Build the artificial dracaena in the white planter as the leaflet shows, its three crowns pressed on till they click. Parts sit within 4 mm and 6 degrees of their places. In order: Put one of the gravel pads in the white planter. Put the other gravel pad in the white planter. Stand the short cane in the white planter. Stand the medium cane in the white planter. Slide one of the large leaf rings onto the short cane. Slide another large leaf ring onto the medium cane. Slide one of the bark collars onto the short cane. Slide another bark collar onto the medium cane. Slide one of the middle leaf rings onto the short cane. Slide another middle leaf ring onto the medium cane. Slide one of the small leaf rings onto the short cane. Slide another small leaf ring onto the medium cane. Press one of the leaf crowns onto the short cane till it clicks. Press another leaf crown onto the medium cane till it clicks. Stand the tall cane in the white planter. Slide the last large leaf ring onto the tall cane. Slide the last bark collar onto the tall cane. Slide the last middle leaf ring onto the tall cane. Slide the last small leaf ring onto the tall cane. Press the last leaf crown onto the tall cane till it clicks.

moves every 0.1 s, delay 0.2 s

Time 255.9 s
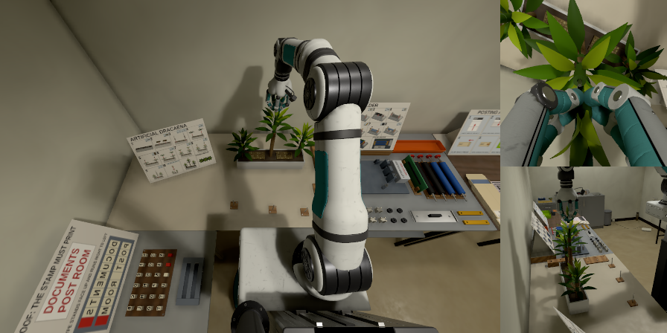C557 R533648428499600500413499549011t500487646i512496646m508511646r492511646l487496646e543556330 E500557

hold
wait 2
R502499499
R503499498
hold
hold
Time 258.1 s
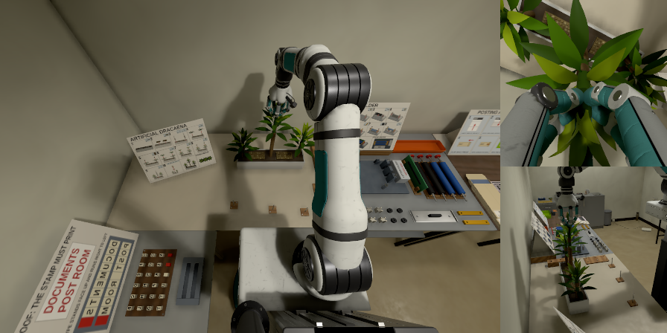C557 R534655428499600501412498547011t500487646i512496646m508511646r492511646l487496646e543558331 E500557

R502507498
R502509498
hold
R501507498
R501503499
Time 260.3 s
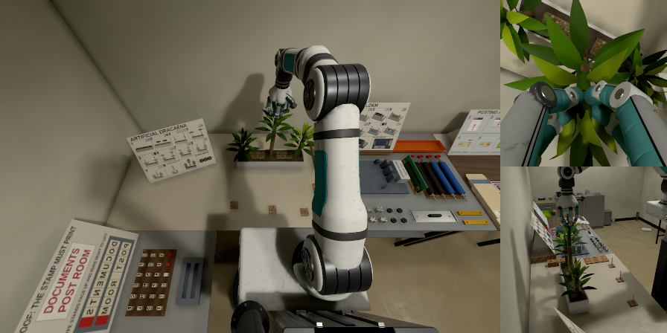C557 R534656428499600501412499547014t500486647i514495646m509512646r491513646l486495647e543558332 E500557

Rt500492499i506498500m504505500r496506500l493498499
Rt500494500i505498501r497505501l494498500
Rm502503500r498503501l496499500
Rm500501501r500500501
Ri501500500
hold
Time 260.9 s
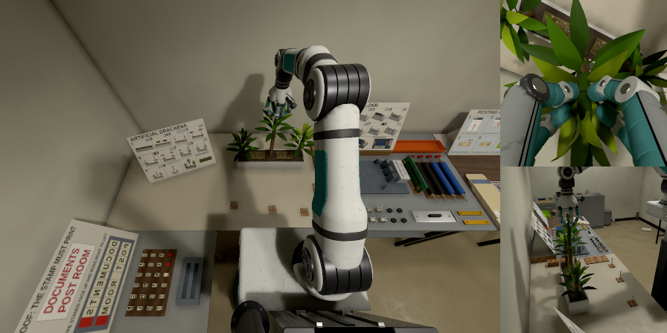C557 R534656428499600501412498547027t500478647i520493647m513517647r487517647l479494646e543558332 E500557

hold
R501493499t500497500i504499500m502503500r498503500l497499500
R501486499t500493500i507498500m504506500r496506500l494498500
R501482499t500490500i510497500m506508500r494508500l491497500
R501483499t500490500i510497501m506509500r493509500l490496501
R501484499
R501483499i504498500
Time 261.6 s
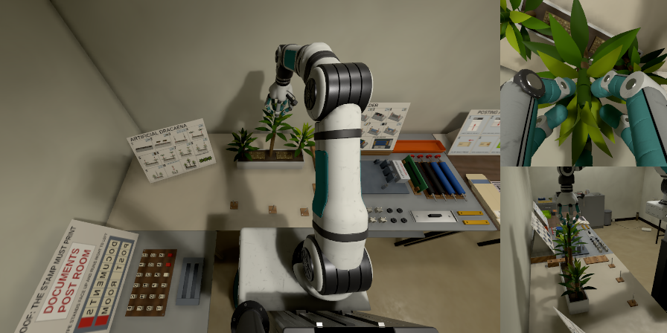C557 R534652428499600501412498547039t500472647i526492646m516522647r484522647l474492646e543557331 E500557

R501483499i502499500
R501483499l499500500
R501484499
R501483498t500499500i501500500m501501500r500501500l498500500
R501482496t500495500i505499500m503504500r498504500l495499500
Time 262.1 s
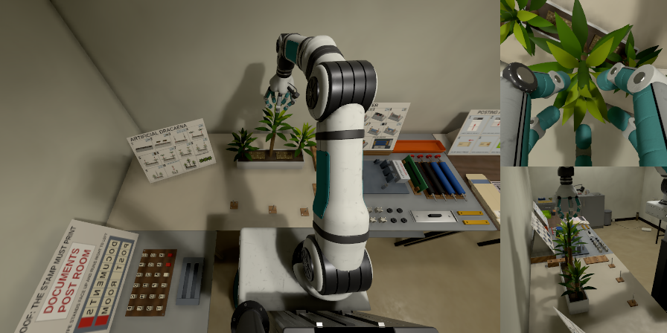C557 R534643428499600501412498547054t500465647i533489647m520528647r479528647l467489647e544555329 E500557

R501480493t500492500i508498500m505506500r496506500l492498500
R502479479r496505500
R502479465
R502482454
R501487450
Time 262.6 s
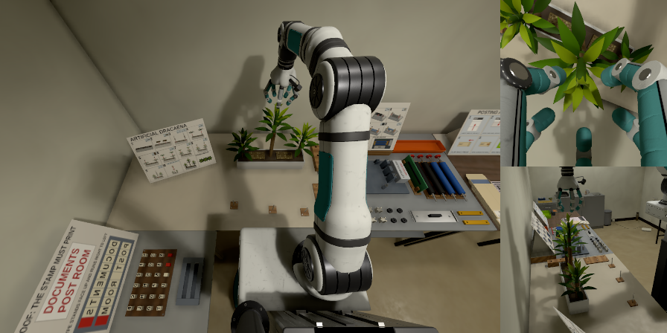C557 R534634424499600501412498547067t500458647i539488647m524533647r476533647l461488647e544550323 E500557

R501491456
R501494467
R502497482
hold
hold
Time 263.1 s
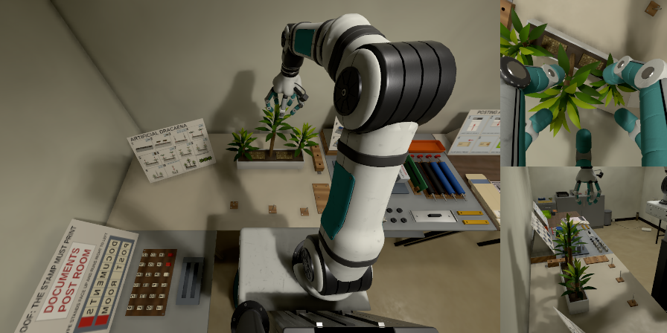C557 R534627403499600502412498547069t500457647i541487647m525534647r475534647l459487647e545536304 E500557

hold
R501499498
hold
R501499498
hold
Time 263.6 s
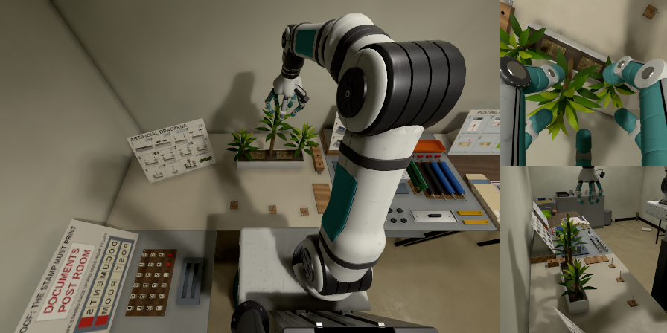C557 R534627401499600501412498547069t500457647i541487647m525534647r475534647l459487647e545536303 E500557

hold
hold
hold
hold
hold
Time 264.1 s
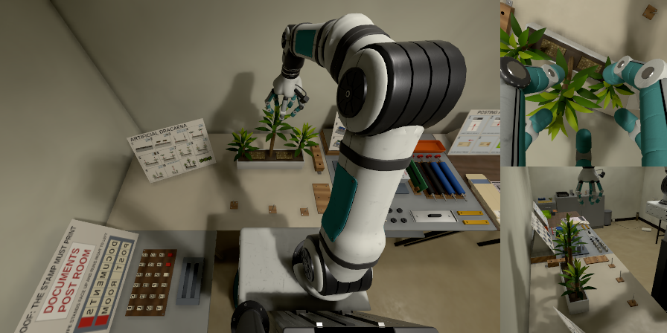C557 R534627401499600501412498547069t500457647i541487647m525534647r475534647l459487647e545536303 E500557

hold
hold
hold
hold
hold
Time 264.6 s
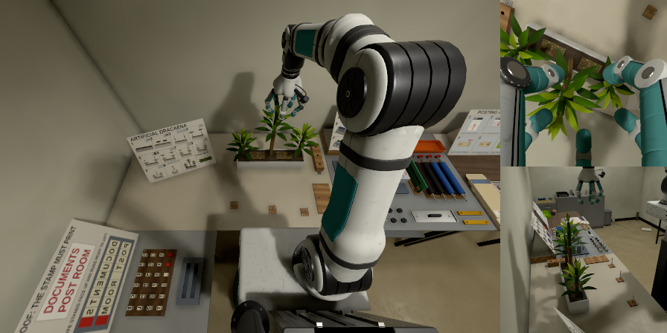C557 R534627401499600501412498547069t500457647i541487647m525534647r475534647l459487647e545536303 E500557

done
